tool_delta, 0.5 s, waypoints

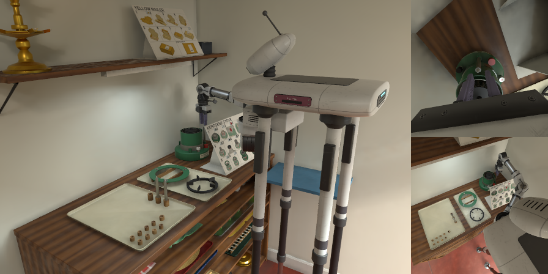R -22 542 1948, 0 100 2, 62 1 -79, 26. Base. Camera 1613, -1 31 95, 100 2 0

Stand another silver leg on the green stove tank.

R420555467509498465500 B500500500
